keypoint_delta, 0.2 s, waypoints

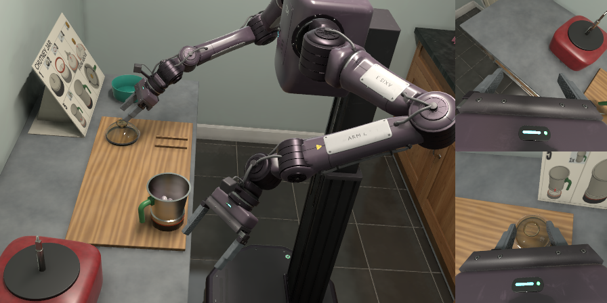R -238 1036 1553, -68 71 -19, -27 0 96, 60. L 38 884 831, -55 71 -44, -62 0 79, 110. Base. Camera 1148, 6 60 80, 99 -10 0

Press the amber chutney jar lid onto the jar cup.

R500499500501501497499501506 L500500500 B500500500
